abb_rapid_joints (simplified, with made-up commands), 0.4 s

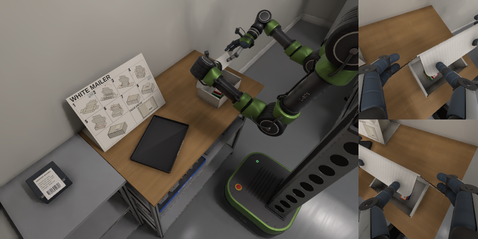R joints 5 6 103 61 -103 56, 564 -105 188, 49 43 -76, 57 -82 -10, 77, tips 0 -48 145, 12 46 147, -12 47 147. L joints 5 6 104 61 -103 56, 562 103 189, 49 -42 -76, -56 -82 9, 75, tips 0 46 146, 12 -46 146, -12 -46 147. Torso joints 751. Base. Camera 93 851 929, 40 -46 -79, -75 -66 1
T_ROB_R: MoveAbsJ [5.3,6.1,103.3,61.3,-103.4,55.5], v10, fine, tool0;
T_ROB_R: g_MoveTo 76.9;
T_ROB_R: Set_thumb [0.0,-47.5,145.4];
T_ROB_R: Set_index [11.5,45.9,146.7];
T_ROB_R: Set_middle [-11.5,47.0,146.7];
T_ROB_L: MoveAbsJ [4.8,5.8,104.0,60.6,-103.3,56.1], v10, fine, tool0;
T_ROB_L: g_MoveTo 74.9;
T_ROB_L: Set_thumb [0.0,45.9,145.5];
T_ROB_L: Set_index [11.5,-45.8,146.4];
T_ROB_L: Set_middle [-11.5,-46.4,146.8];
Set_torso [750.5];
Set_base [0.0,0.0,0.0];

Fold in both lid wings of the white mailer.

T_ROB_R: MoveAbsJ [1.3,-0.2,109.8,58.7,-89.1,69.7], v80, fine, tool0;
T_ROB_R: g_MoveTo 75.7;
T_ROB_R: Set_thumb [0.0,-46.9,145.4];
T_ROB_R: Set_index [11.5,46.4,146.5];
T_ROB_R: Set_middle [-11.5,45.5,146.7];
T_ROB_L: MoveAbsJ [0.6,-0.8,110.6,57.8,-88.4,70.0], v80, fine, tool0;
T_ROB_L: g_MoveTo 76.5;
T_ROB_L: Set_thumb [0.0,47.7,145.5];
T_ROB_L: Set_index [11.5,-46.2,146.3];
T_ROB_L: Set_middle [-11.5,-46.0,146.1];
